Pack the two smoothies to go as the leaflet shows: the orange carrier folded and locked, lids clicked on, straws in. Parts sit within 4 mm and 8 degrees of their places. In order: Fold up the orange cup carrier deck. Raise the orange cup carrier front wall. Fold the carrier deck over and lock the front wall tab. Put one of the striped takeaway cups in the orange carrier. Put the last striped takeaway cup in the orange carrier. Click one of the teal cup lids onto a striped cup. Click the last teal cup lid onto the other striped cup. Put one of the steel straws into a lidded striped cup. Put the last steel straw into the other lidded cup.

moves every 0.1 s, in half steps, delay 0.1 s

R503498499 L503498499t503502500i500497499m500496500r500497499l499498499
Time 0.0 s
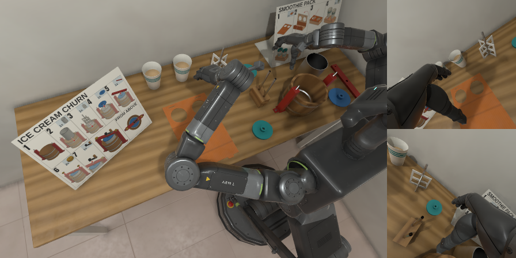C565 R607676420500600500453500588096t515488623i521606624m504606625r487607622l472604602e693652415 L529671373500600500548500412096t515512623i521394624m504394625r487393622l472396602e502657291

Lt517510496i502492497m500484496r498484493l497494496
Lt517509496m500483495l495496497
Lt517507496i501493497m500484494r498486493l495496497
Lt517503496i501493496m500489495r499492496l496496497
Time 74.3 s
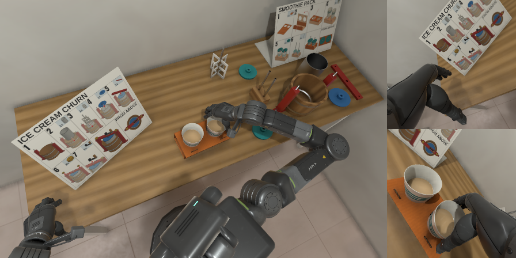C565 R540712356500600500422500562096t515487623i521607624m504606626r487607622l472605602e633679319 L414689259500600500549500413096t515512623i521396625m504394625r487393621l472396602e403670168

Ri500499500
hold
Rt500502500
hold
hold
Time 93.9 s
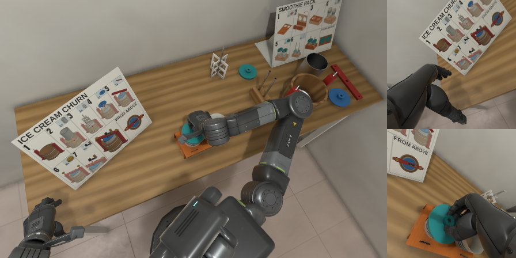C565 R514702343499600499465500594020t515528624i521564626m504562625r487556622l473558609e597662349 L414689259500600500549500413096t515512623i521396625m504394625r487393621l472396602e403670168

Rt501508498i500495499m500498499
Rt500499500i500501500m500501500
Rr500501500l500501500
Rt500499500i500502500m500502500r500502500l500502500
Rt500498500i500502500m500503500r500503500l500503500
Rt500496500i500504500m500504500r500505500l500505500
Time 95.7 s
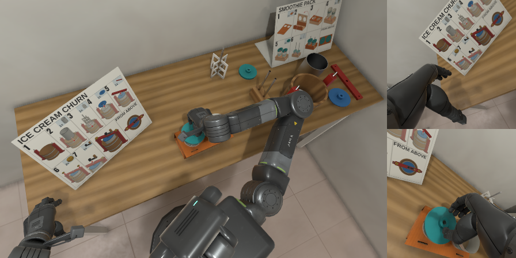C565 R514695343499600499465500594040t515520624i521576626m504575625r487577622l473579609e597659349 L414689259500600500549500413096t515512623i521396625m504394625r487393621l472396602e403670168

R500472500
R500488500
hold
hold
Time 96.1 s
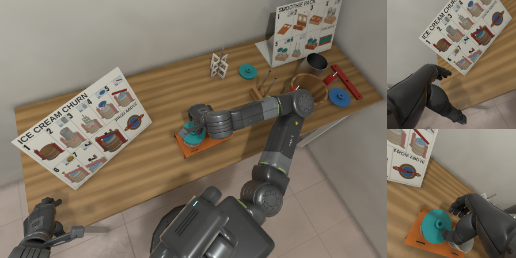C565 R514690343499600499465500594045t515517624i521576625m504577625r487577622l473579609e596658349 L414689259500600500549500413096t515512623i521396625m504394625r487393621l472396602e403670168

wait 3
B499498500
B497489500
B493474500
B489460500
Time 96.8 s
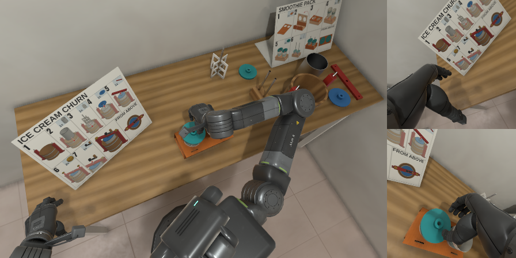C565 R518690345500600500465500594045t515517624i521576625m504577625r487577622l473579609e601658351 L417690261501600500549500413096t515512623i521396625m504394625r487393621l472396602e408670170

B486453500
R510498502 B486453501
B488459501
B492472500
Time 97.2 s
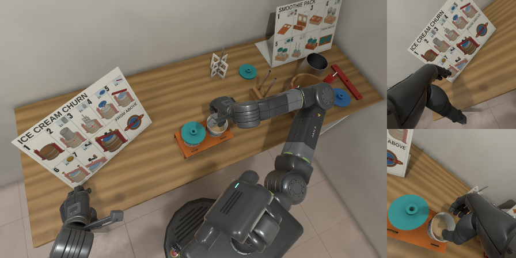C565 R539690354498600499465500594045t515517624i521576625m504577625r487577622l473579609e620658359 L439689270499600500549500413096t515512623i521396625m504394625r487393621l472396602e427670178

hold
hold
hold
hold
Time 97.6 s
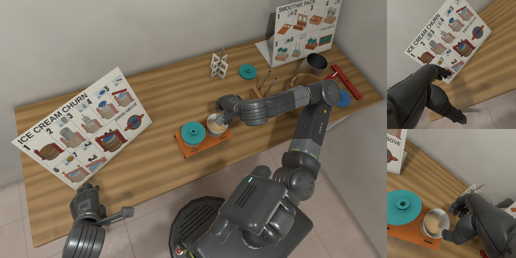C565 R540690354499600499465500594045t515517624i521576625m504577625r487577622l473579609e621657361 L439690270500600500549500413096t515512623i521396625m504394625r487393621l472396602e430670178

hold
hold
hold
hold
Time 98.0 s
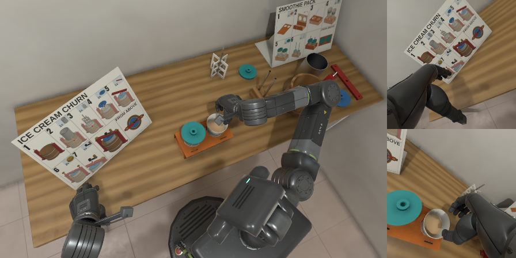C565 R541690355499600499465500594045t515517624i521576625m504577625r487577622l473579609e622658360 L441689271500600500549500413096t515512623i521396625m504394625r487393621l472396602e430670179

hold
hold
hold
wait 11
Re506490496
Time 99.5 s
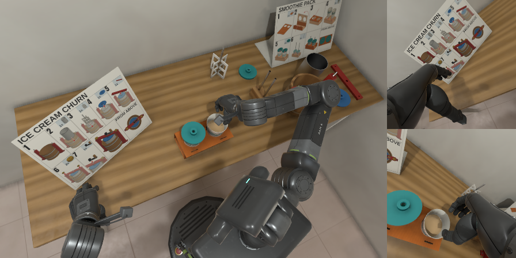C565 R541690354499600499465500594045t515517624i521576625m504577625r487577622l473579609e622658360 L440689270500600500549500413096t515512623i521396625m504394625r487393621l472396602e430670179

Re508476490
Re510468487
Re514468486
Re509466484
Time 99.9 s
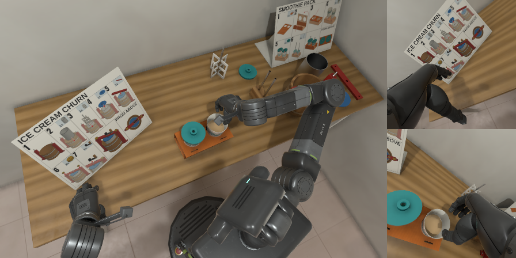C565 R541690354499600499465500594045t515517624i521576625m504577625r487577622l473579609e624652358 L440689270500600500549500413096t515512623i521396625m504394625r487393621l472396602e430670179

Re511464483
Re510464482
Re510466482
Re508464482
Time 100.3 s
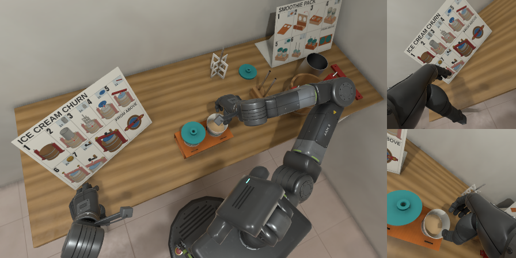C565 R541690354499600499465500594045t515517624i521576625m504577625r487577622l473579609e626644354 L440689270500600500549500413096t515512623i521396625m504394625r487393621l472396602e430670179

Re506466481
hold
hold
hold
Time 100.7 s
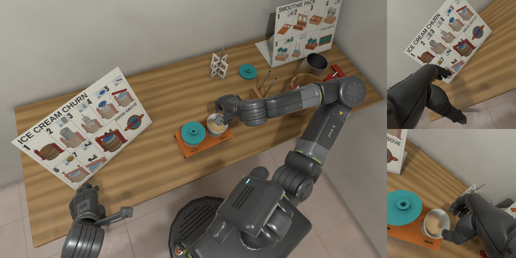C565 R541690354499600499465500594045t515517624i521576625m504577625r487577622l473579609e627640352 L440689270500600500549500413096t515512623i521396625m504394625r487393621l472396602e430670179

hold
hold
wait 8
R510504517500508500500t500497500i500503500m500503500r500503500l500503500
R520508536500516500500e510528506
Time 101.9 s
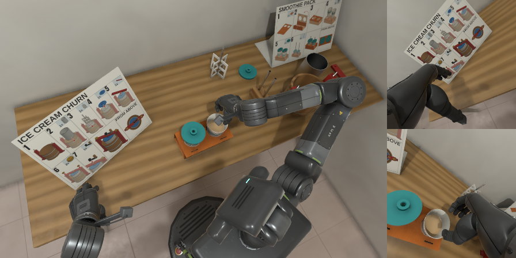C565 R541690356499600499467500594046t515517624i521577625m504577625r487577622l473579609e627641352 L440689270500600500549500413096t515512623i521396625m504394625r487393621l472396602e430670179

R530514554500526500500e514536508
R535518567500532500500e516532504
R537518574500534500500e515524500
R538520574500536500500
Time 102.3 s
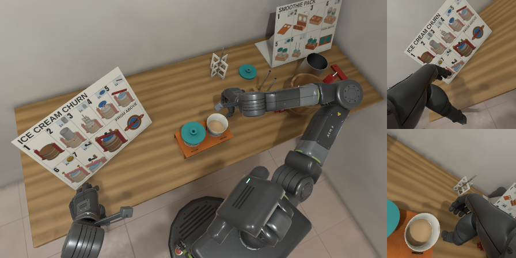C565 R548694369499600499488501599050t515514624i521579625m504580625r487580622l473581609e631647353 L440689270500600500549500413096t515512623i521396625m504394625r487393621l472396602e430670179

R538518574501536498500
R538518574501536498500
R538520574503536499500
R539520573503536499500
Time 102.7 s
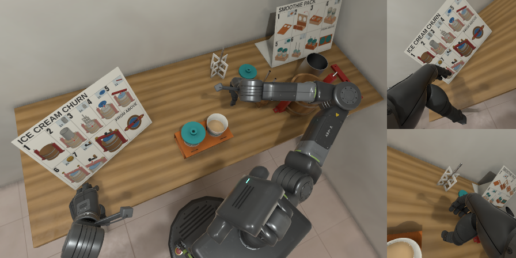C565 R556698385499600499515501599050t515514624i521579625m504580625r487580622l473581609e632652353 L440689270500600500549500413096t515512623i521396625m504394625r487393621l472396602e430670179

R538520574500536500500e496506505
R538520574500536500500e491500505
R538518574503534499500e486498507
R538518574503534499500
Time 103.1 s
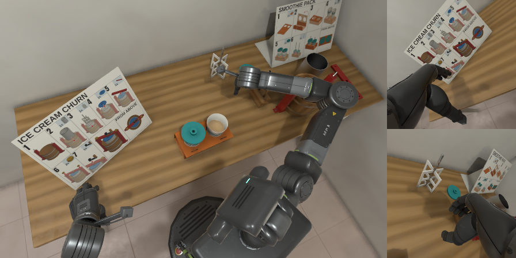C565 R565703401499600499540501592050t515514624i521579625m504580625r487580622l473581609e631652355 L440689270500600500549500413096t515512623i521396625m504394625r487393621l472396602e430670179

R538518574501536498500
R537518572500536500500
R537518572502536501500e473510517
R538520574503536499500e471514518
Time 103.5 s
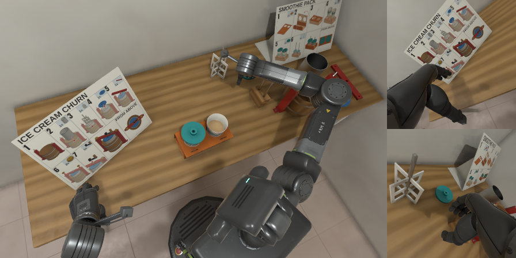C565 R573707417499600499562501578050t515514624i521579625m504580625r487580622l473581609e626653358 L440689271500600500549500413096t515512623i521396625m504394625r487393621l472396602e430670179

R538520574501536498500e462508519
R538518574503536499500
R537516574503534499500
R537518572503534499500
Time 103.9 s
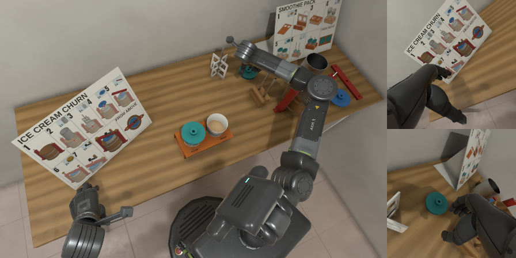C565 R581712434500600500581500559050t515514624i521579625m504580625r487580622l473581609e616655362 L440689271500600500549500413096t515512623i521396625m504394625r487393621l472396602e430670179

R537518572500536500500
R536516569500534500500
R528512557503526499500
R519508538503518499500
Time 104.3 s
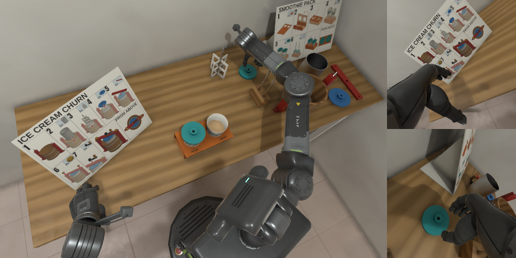C565 R588716448500600499592500538050t515514624i521579625m504580625r487580622l473581609e599660367 L440689271500600500549500413096t515512623i521396625m504394625r487393621l472396602e430670179

R509502519503510499500
hold
hold
hold
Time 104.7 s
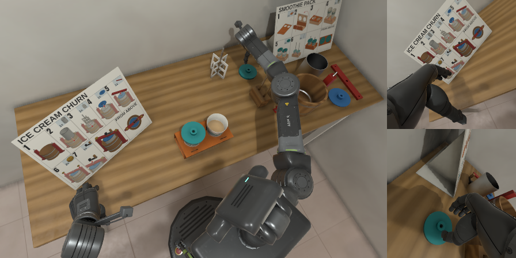C565 R589717451500600500594500534050t515514624i521579625m504580625r487580622l473581609e594662368 L440689271500600500549500413096t515512623i521396625m504394625r487393621l472396602e430670179

hold
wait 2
R502496496
hold
hold
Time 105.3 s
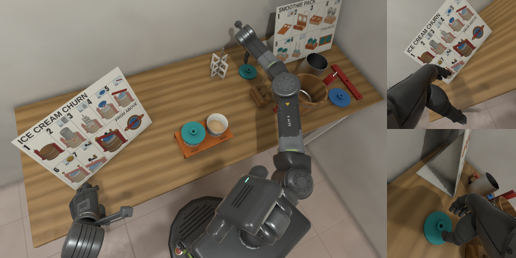C565 R590717451500600500594500534050t515514624i521579625m504580625r487580622l473581609e595662368 L440689271500600500549500413096t515512623i521396625m504394625r487393621l472396602e430670179

hold
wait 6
R500510494
R502526490
R503540493
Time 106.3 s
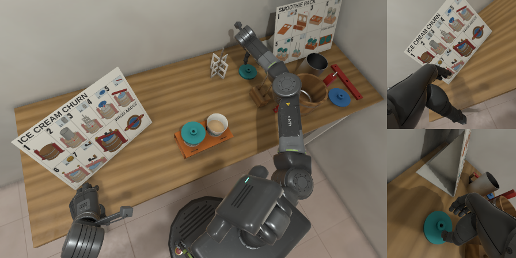C565 R589720450500600500594500534050t515514624i521579625m504580625r487580622l473581609e596663368 L440689271500600500549500413096t515512623i521396625m504394625r487393621l472396602e430670179

R502546494
R502542496
R501532498
R501524498
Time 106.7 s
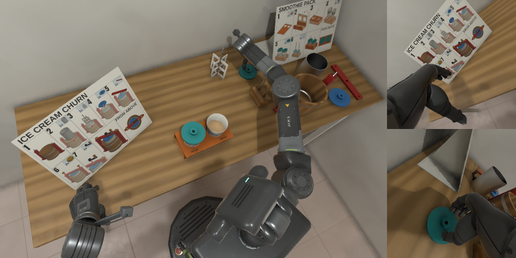C565 R590729449500600500594500534050t515514624i521579625m504580625r487580622l473581609e596667368 L440689271500600500549500413096t515512623i521396625m504394625r487393621l472396602e430670179

R499520497
hold
R501502498
hold
